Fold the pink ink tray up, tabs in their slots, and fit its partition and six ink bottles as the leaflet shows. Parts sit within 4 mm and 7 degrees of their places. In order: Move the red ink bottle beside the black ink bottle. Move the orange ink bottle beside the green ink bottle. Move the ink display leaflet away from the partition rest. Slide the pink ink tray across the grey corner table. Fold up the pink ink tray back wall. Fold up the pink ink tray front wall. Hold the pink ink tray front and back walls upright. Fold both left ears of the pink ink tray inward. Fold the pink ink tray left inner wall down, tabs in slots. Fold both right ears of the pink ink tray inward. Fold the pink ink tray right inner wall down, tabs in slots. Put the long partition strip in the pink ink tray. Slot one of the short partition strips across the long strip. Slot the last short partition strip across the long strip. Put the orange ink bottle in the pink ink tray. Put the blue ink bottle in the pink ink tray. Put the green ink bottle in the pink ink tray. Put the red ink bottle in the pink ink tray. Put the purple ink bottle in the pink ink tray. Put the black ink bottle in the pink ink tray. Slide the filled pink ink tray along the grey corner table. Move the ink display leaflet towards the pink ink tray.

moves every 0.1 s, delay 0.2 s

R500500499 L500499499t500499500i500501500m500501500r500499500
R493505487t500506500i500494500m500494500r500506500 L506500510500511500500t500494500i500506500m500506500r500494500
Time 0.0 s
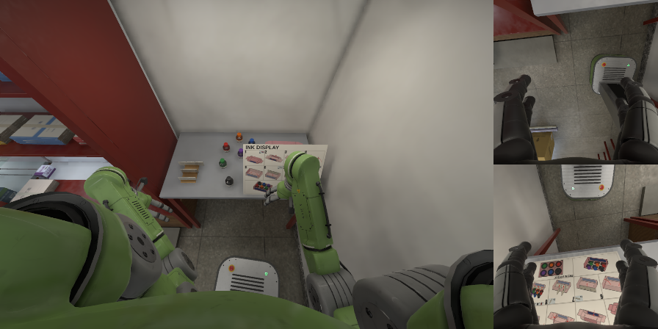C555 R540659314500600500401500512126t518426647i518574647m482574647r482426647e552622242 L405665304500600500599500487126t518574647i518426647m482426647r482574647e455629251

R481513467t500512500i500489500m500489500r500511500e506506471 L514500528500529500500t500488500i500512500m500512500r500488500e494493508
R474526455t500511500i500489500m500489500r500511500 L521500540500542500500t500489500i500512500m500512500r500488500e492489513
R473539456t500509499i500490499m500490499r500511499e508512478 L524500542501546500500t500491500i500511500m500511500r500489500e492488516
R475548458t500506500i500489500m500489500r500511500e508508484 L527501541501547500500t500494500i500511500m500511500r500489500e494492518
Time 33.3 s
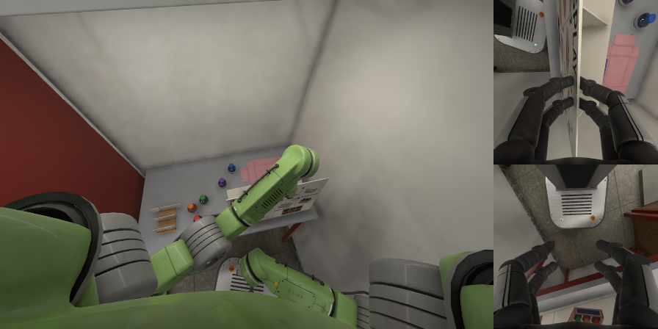C555 R509702257500600500401500513060t518462647i518537647m482537647r482462647e579635227 L534649321497599516478484596000t518504645i518491646m482491646r482505645e477610267

L499484504e504495503
L492486526e505493512
L480487536e500496514
L469487533e492498510
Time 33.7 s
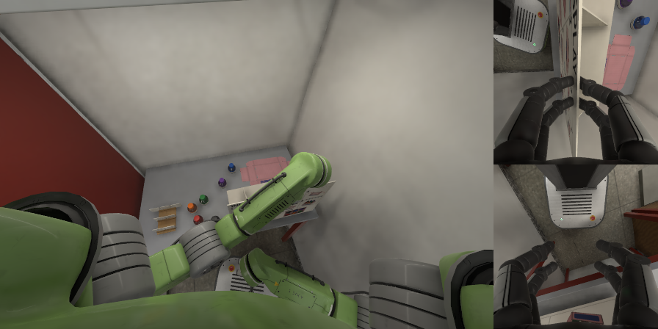C555 R509702257500600500401500513060t518462647i518537647m482537647r482462647e579635228 L536643316496598520478479595000t518504646i518491646m482491646r482505645e477609265

L462486528e487500506
Re500499500 L459485524e487501505
L457486521501500501500e487500503
L457487519e487498502
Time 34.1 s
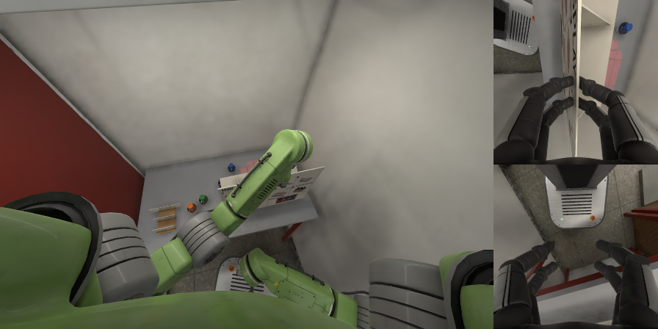C555 R508702257500600500401500513060t518462647i518537647m482537647r482462647e579635227 L525638329496598519478480596000t518504646i518491646m482491646r482505645e475608269

L457488519e487498502
L457488519e487498502
L456489518e488497503
L455489517e488497503
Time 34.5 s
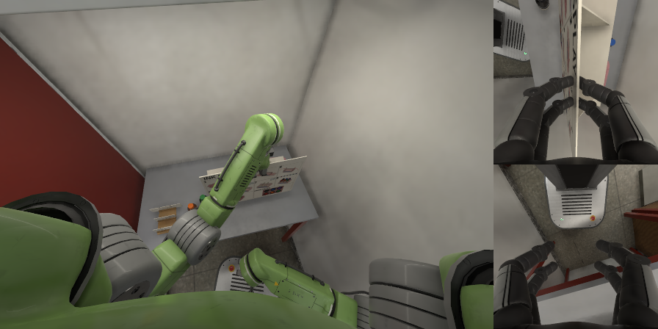C555 R509702257500600500401500513060t518462647i518537647m482537647r482462647e579635227 L508633338496598520479480596000t518504646i518491646m482491646r482505645e470608271

L455490516e488498504
L455490515e489498505
L455491515
L455491515
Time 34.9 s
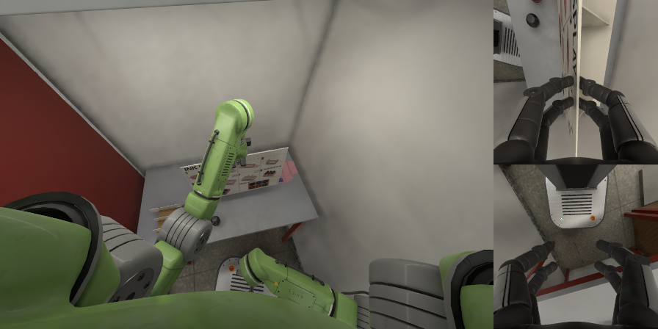C555 R509702257500600500401500513060t518462647i518537647m482537647r482462647e579635227 L489629346496598520479480596000t518504646i518491646m482491646r482505645e465607273

L454492514
L454492513
L454492512
L453492510
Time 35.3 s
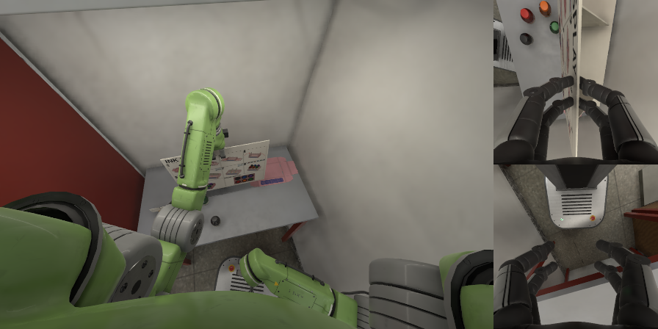C555 R509702257500600500401500513060t518462647i518537647m482537647r482462647e580635227 L471626352496598520479480596000t518504646i518491646m482491646r482505645e460606276

L453492509
L453493509
L453496509
L453498508
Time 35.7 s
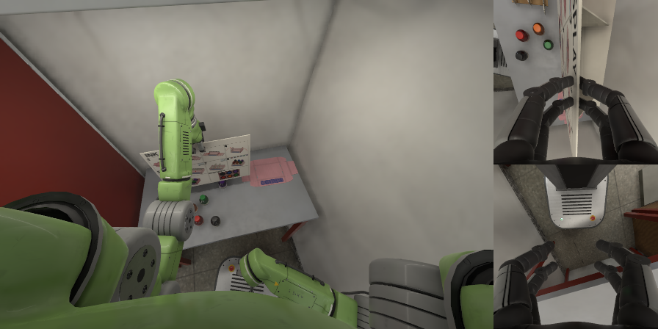C555 R509702257500600500401500513060t518462647i518537647m482537647r482462647e580635227 L452624357496598520479480596000t518504646i518491646m482491646r482505645e455604280

L453499507
L453500506
L453504504
L453507502
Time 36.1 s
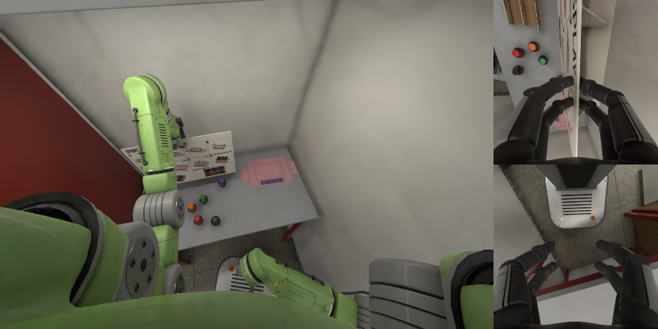C555 R509702257500600500401500513060t518462647i518537647m482537647r482462647e580635227 L432623361496598520479480596000t518504646i518491646m482491646r482505645e448602284

L456513498
L460519494e485510497
L469528488e492514488
Re500500500 L479532484e497520485
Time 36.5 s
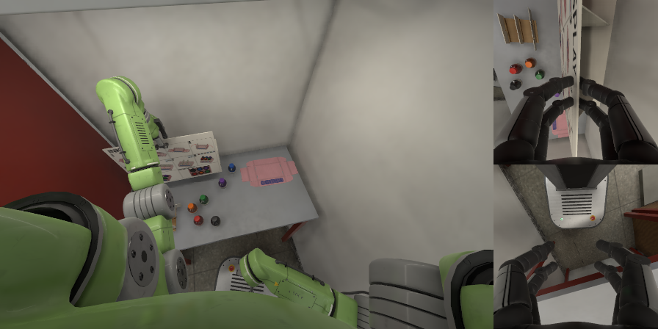C555 R509702257500600500401500513060t518462647i518537647m482537647r482462647e580635227 L413627362496598520479480596000t518504646i518491646m482491646r482505645e440604288

L491522487
L498507494
hold
hold
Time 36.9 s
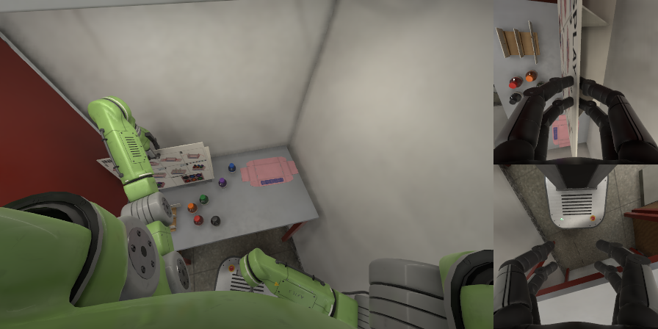C555 R509702257500600500401500513060t518462647i518537647m482537647r482462647e580634227 L403638358496598520479480596000t518504646i518491646m482491646r482505645e438610283

hold
hold
L501499498
L502500498
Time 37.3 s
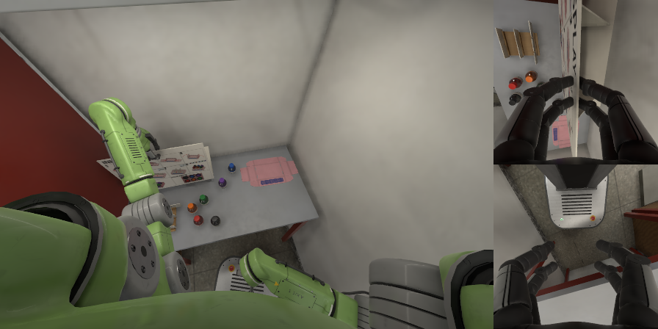C555 R509702257500600500401500513060t518462647i518537647m482537647r482462647e580634227 L403638358495598520479479595000t518504646i518491646m482491646r482505645e438610283

hold
hold
hold
L502508493
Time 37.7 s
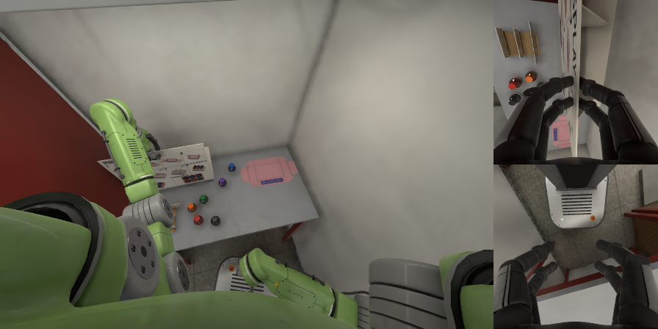C555 R509702257500600500401500513060t518462647i518537647m482537647r482462647e580634227 L403639358495598520478479595000t518504646i518491646m482491646r482505645e438610283

L502516488501500500500
L502513489
L501503495i500529483m500528484
hold
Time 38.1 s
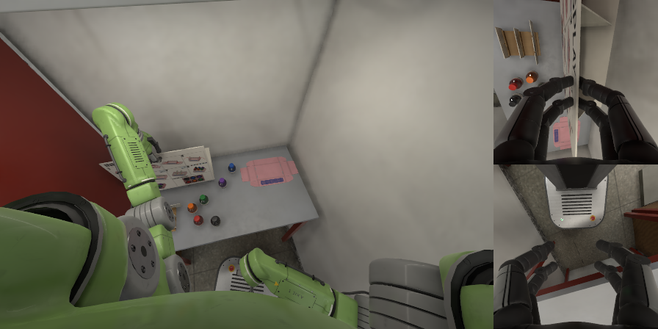C555 R509702257500600500401500513060t518462647i518537647m482537647r482462647e580634227 L404643356495598520479479595000t518504646i518491646m482491646r482505645e439613281

hold
hold
hold
L501502492
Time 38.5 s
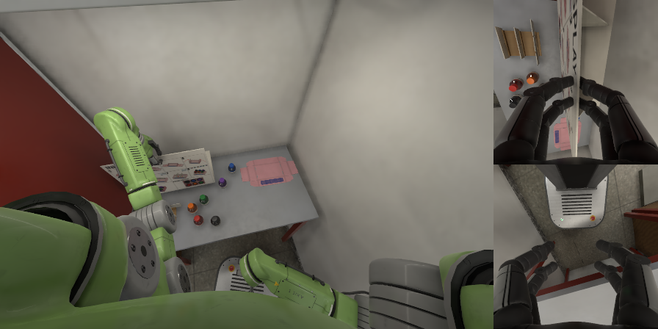C555 R509702257500600500401500513060t518462647i518537647m482537647r482462647e580634227 L404644355495598520479479595000t518504646i518491646m482491646r482505645e440614280

L501506487
L501509492500500500500
L500509502499500500500
L498506513498500500500
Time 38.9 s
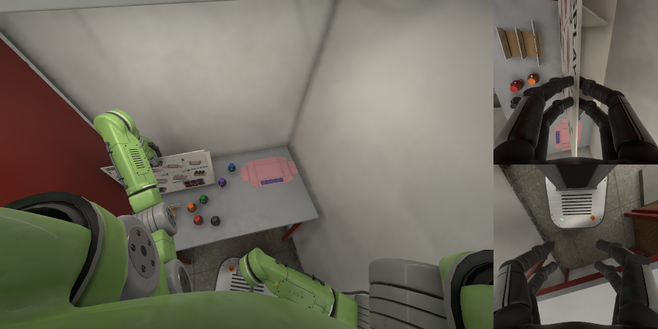C555 R509702257500600500401500513060t518462647i518537647m482537647r482462647e580634227 L404645353495598520479479595000t518504646i518491646m482491646r482505645e440615278

L496503520497500499500
L495501523497500499500
L495501523497500499500
L496502522497500500500
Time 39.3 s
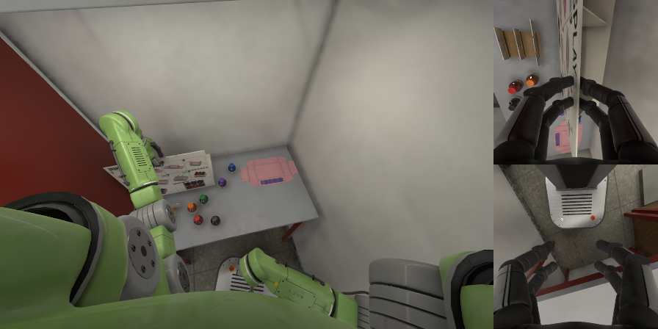C555 R509702257500600500401500513060t518462647i518537647m482537647r482462647e580634227 L403649357496598517478482596000t518504646i518491646m482491646r482505645e438615283

L496502521497500500500
L496504521497500499500
L496506521497500499500
L496508521497500499500
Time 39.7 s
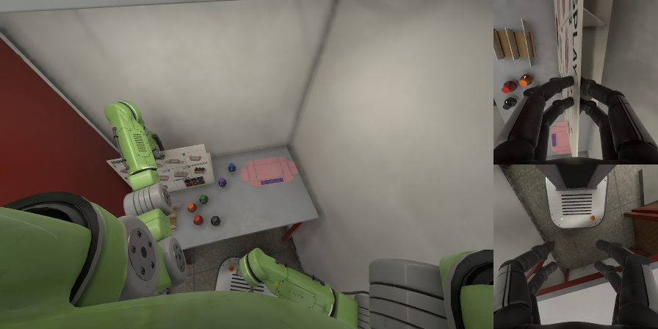C555 R509702257500600500401500513060t518462647i518537647m482537647r482462647e580634227 L400650367497599511478488597000t518504646i518491646m482491646r482505645e435610293

L496509521497500500500
L497510519497500500500
L498511516498500499500
L498511513498500499500
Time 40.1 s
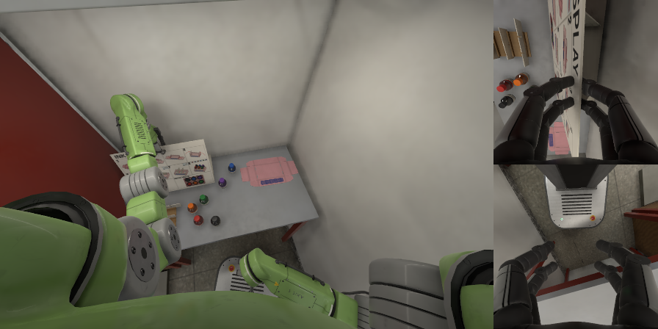C555 R509702257500600500401500513060t518462647i518537647m482537647r482462647e580634227 L398652376498600506478494597000t518505646i518491646m482492646r482506645e431605304

L499511511
L499511510499500500500t500481489i500528484m500526485
L499511509499500500500
L500509505499500500500
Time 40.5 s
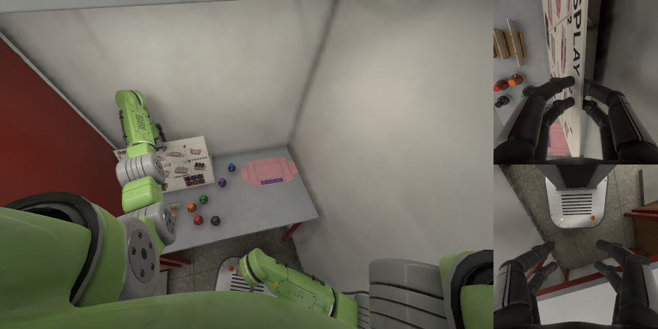C555 R509702257500600500401500513060t518462647i518537647m482537647r482462647e580634227 L396655383499600502478498598000t518506646i518492646m482492646r482506646e428600312

hold
hold
hold
R508490524t500498500i500503500m500503500r500497500 L502503498t500484492i500521489m500520490r500479489
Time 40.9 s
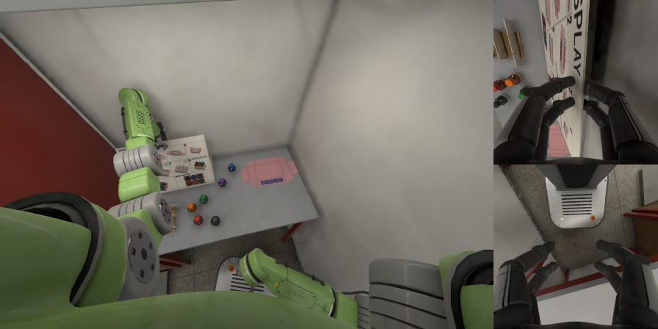C555 R509702257500600500401500513060t518462647i518537647m482537647r482462647e580634227 L396656386500600499478501597000t518506647i518492646m482492646r482507646e427597315

R516482550500499500500t500492500i500509500m500509500r500492500 L501500499t500495498i500507497m500507497r500492497
R520479563t500487500i500514500m500514500r500486500 L500500501504500501500t500501500i500499500m500499500r500501500
R520480564t500483500i500517500m500517500r500483500 L500501502509500502500t500502500i500499500m500499500r500501500
R519480564501499499500t500482500i500518500m500518500r500482500 L500502503512500503500i500498500m500498500r500502500
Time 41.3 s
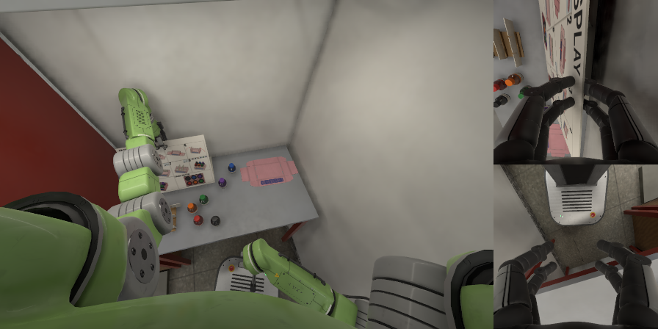C555 R511698267499600500401499513065t518459647i518540647m482540647r482459647e575634223 L396656386500600499478501597000t518506647i518491646m482492646r482507646e427597316

R520480563t500486500i500515500m500515500r500485500 L501501502512500503500t500501499i500498500m500498500r500501499
R521480563 L501500502512500503500t500506499i500494500m500494500r500505499
R521480564501499499500 L501501503512500502500t500512498i500487500m500487500r500512499
R520480565 L501501503512499502500t500517499i500482500m500482500r500517500
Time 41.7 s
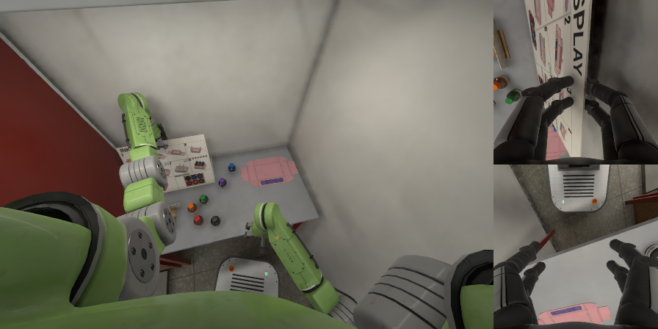C555 R519690292499600499401499512106t518438647i518561647m482561647r482439647e560635227 L396657388496599513478487597006t518511647i518489646m482489646r482510647e429605310

R520480564 L500501503511499502500t500516499i500489501m500489501r500512501
R520480564501499499500 L500501502509500502500t500506500i500496500m500496500
R520480563 L500499501t500499500i500501500m500501500r500501500
R520479563 L501492499502500501500t500496501
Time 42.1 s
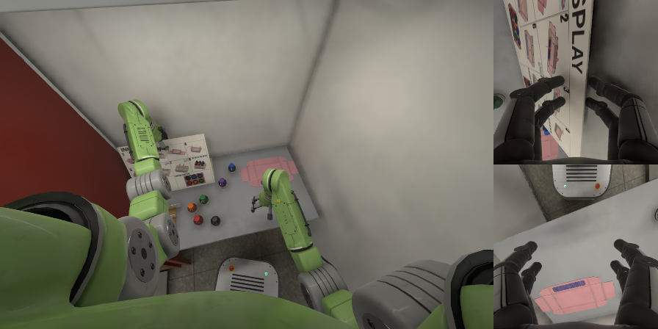C555 R527683319499600499401499511113t518435647i518565647m482565647r482435647e551632247 L395658390493596529478471593037t518527646i518474646m482474646r482524646e431613303

R520479563 L501482499t500497501
R520479563501499500500 L501475498
R519480563 L505471497
R518480560 L522471489497502500500
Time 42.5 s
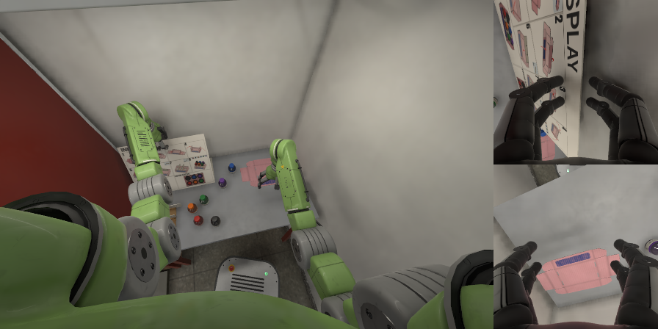C555 R535675345500600499400500510113t518435647i518565647m482565647r482435647e548626270 L395655390492594533479466591036t518526647i518474646m482475646r482525646e432614301

R517482552502499500500 L543476480493505500500
R512488532e503477530 L558486473491506500500
L563497470491506499500
R501498499 L565503469491507499500
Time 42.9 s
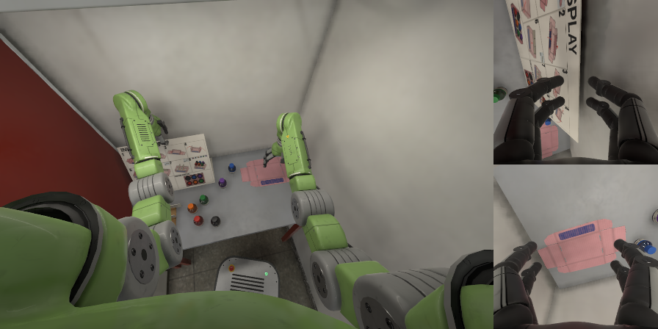C555 R542667369500600498400500508113t518435647i518565647m482565647r482435647e549614293 L403644386492595530481469593035t518525647i518475646m482475646r482525646e436611300

L564507469490507499500
L564508470490506499500
L564510471490506498500
L564510471490507498500
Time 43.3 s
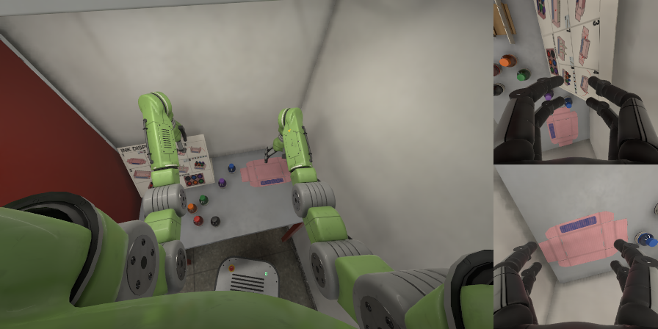C555 R542667373500600500400500508113t518435647i518565647m482565647r482435647e548612296 L428645375495598520490480597035t518525647i518475646m482475646r482525646e446614293

L563509471490507498500
L563507470491507498500e519489487
L558505472492506498500e517488489
L537502480
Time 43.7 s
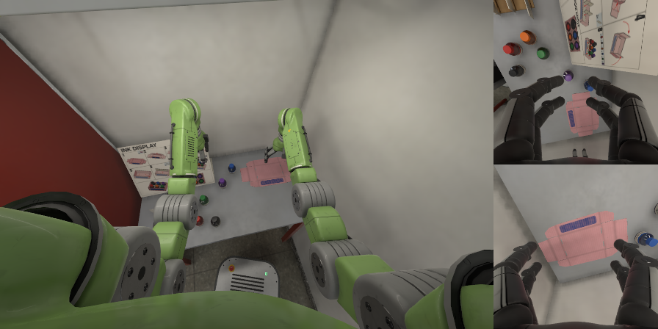C555 R542667373500600500400500508113t518435647i518565647m482565647r482435647e548612296 L454649363498600508498492600035t518525647i518475646m482475646r482525646e455614286

L515501491497501499500
hold
hold
hold
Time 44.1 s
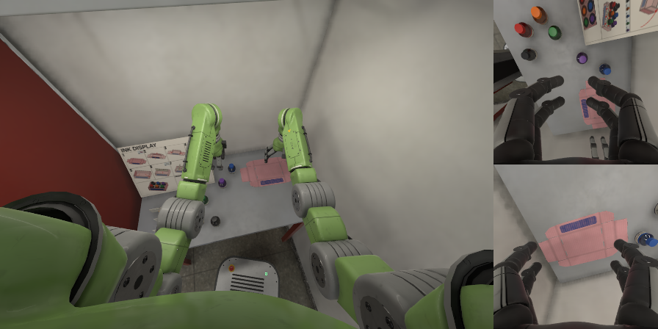C555 R542667373500600500400500508113t518435647i518565647m482565647r482435647e548612296 L470650356499600501503499600035t518525647i518475646m482475646r482525646e459611283

hold
R501500497
R501501497
R501501497
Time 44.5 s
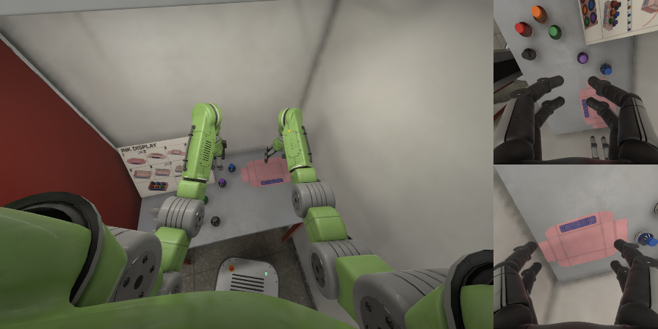C555 R542667373500600500400500508113t518435647i518565647m482565647r482435647e549612295 L470650356500600500504500600035t518525647i518475646m482475646r482525646e460610282

hold
hold
hold
B501497503
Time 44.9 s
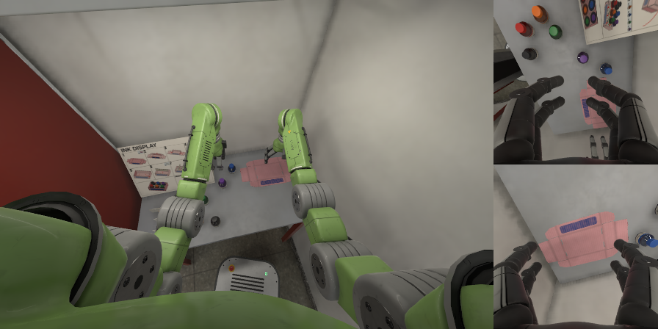C555 R542667372500600500400500508113t518435647i518565647m482565647r482435647e548612295 L470650356500600500503500600035t518525647i518475646m482475646r482525646e460610283

B503488513
B508474529
B513461545
B517452555
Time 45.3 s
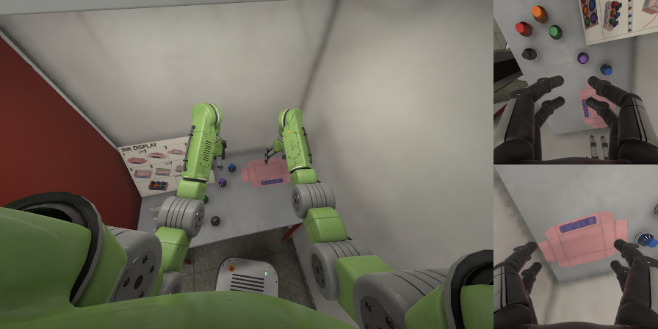C555 R543667372500600500400500508113t518435647i518565647m482565647r482435647e550612295 L470650356500600500504500600035t518525647i518475646m482475646r482525646e461610283

B518448559
B517450557
B515458548
B510471534
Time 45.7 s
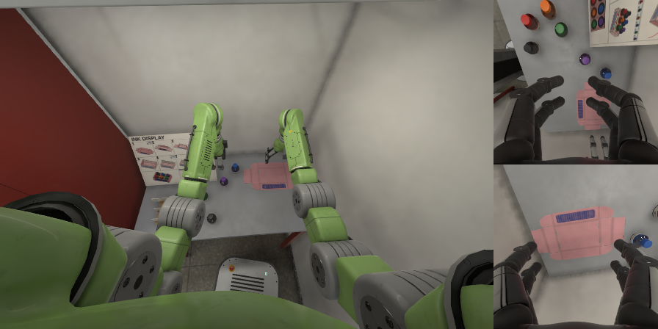C555 R543667373500600500400500508113t518435647i518565647m482565647r482435647e549612296 L471650357500600500504500600035t518525647i518475646m482475646r482525646e460610284

B505486516
hold
hold
R498498498
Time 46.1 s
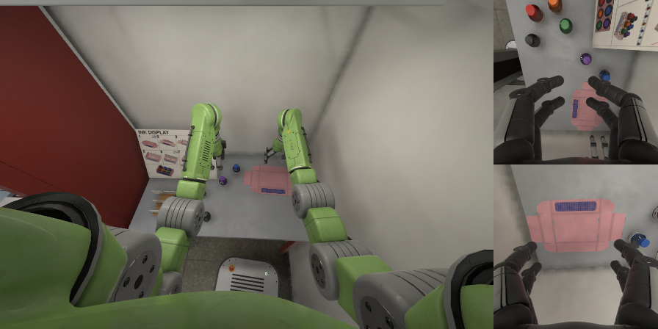C556 R541668372499600500400499508113t518435647i518565647m482565647r482435647e545612295 L468650356499600500504500600035t518525647i518475646m482475646r482525646e456610282

hold
hold
hold
hold
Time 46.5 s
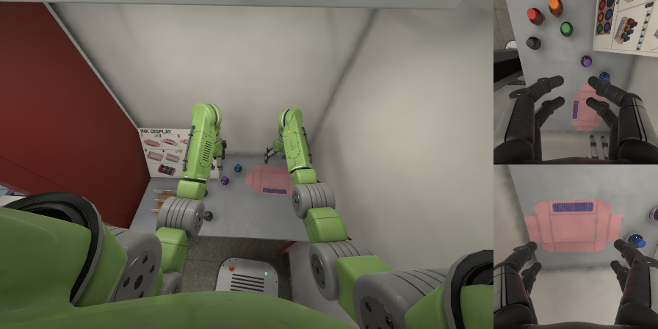C555 R543667373500600500400500508113t518435647i518565647m482565647r482435647e550612296 L470650356500600500503500600035t518525647i518475646m482475646r482525646e461610283

hold
hold
hold
R500502499 L500502499
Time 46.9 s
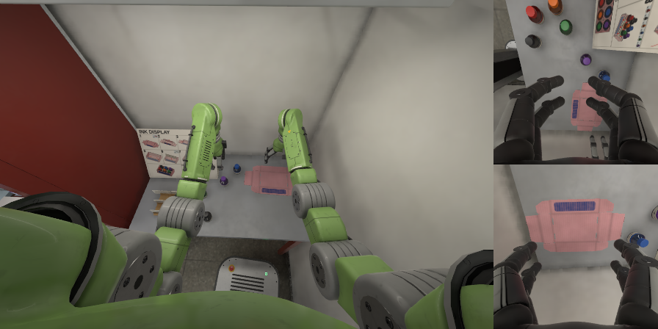C555 R542668372499600500400499508113t518435647i518565647m482565647r482435647e548612295 L470650356500600500503500600035t518525647i518475646m482475646r482525646e459610282

R501508499e500507502 L501508499e500508502
R501515499e500514502 L501514499e500515502
R501520499e500520501 L501520499e500521502
R500524499e500522501 L500525499e500524501
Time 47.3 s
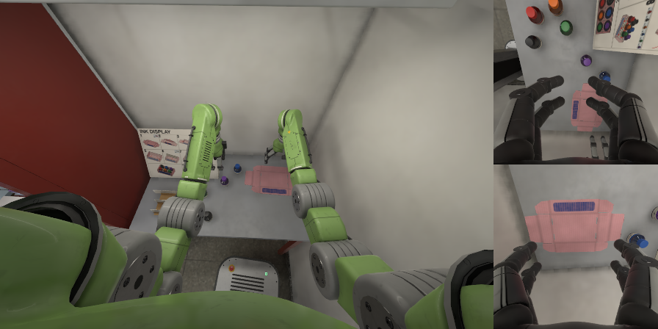C555 R543668373500600500400500508113t518435647i518565647m482565647r482435647e549613296 L470651356500600500503500600035t518525647i518475646m482475646r482525646e460611283

R500525498e500523501 L500525499e500525501
R500524498e500523501 L500524498e500524502
R500521499e500523502 L500521499e500523502
R500522499e500523502 L500523498e500524502
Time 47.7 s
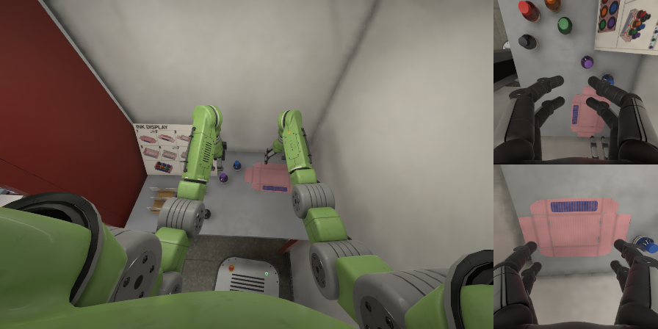C555 R542669372500600500400500508113t518435647i518565647m482565647r482435647e548613295 L470652356500600500504500600035t518525647i518475646m482475646r482525646e460611283

R500522499e500523502 L501523499e500523502
R500522499e500522502 L501523499e500523502
R500521499e500522502 L500521499e500522502
R500522499e500522501 L500521499e500523502
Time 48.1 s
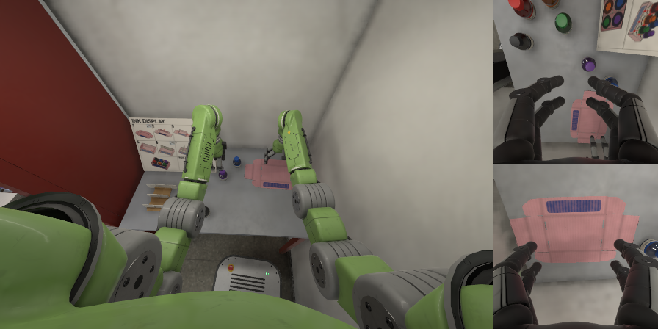C555 R542669373500600500400500508113t518435647i518565647m482565647r482435647e548613295 L470652356500600500503500600035t518525647i518475646m482475646r482525646e460612283

R500523498e500523501 L500522498e500523501
R501522498e500522501 L500522498e500523501
R501521499e500521502 L500521499e500522502
R500521499e500521502 L500521499e500522502
